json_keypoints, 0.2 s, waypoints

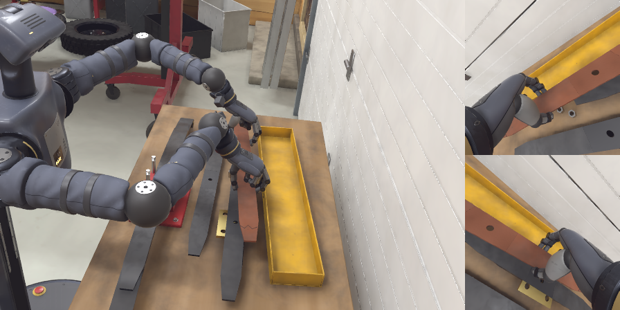R 628 -14 124, 1 3 -100, 100 -2 1, 44, tips 15 16 124, 24 75 125, 6 75 125, -10 43 56, -22 42 51. L 631 237 124, 1 -4 -100, -100 1 -1, 44, tips 16 -16 124, 24 -75 125, 7 -75 125, -10 -43 56, -22 -42 51. Base. Camera 478 -1068 892, 8 84 -53, 100 -4 8
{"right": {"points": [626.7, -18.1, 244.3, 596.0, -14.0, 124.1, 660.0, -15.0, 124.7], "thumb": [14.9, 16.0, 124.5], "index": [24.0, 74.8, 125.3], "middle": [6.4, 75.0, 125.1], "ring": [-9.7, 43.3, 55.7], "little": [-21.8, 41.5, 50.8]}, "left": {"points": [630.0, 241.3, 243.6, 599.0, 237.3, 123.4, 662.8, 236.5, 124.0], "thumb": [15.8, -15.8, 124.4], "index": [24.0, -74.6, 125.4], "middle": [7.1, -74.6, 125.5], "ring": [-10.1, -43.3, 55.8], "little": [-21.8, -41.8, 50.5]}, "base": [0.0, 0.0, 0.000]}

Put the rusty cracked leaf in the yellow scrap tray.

{"right": {"points": [672.7, -18.2, 246.1, 651.0, -13.5, 125.6, 699.9, -15.1, 126.7], "thumb": [17.9, 50.1, 115.0], "index": [22.5, 57.3, 121.4], "middle": [5.4, 58.6, 119.8], "ring": [-9.8, 43.6, 55.5], "little": [-21.0, 40.7, 51.8]}, "left": {"points": [679.6, 241.4, 245.3, 656.8, 236.9, 125.1, 706.0, 235.9, 125.8], "thumb": [18.2, -49.8, 114.5], "index": [21.6, -57.3, 121.5], "middle": [6.1, -56.3, 119.5], "ring": [-10.4, -42.7, 56.1], "little": [-21.4, -41.8, 50.5]}}
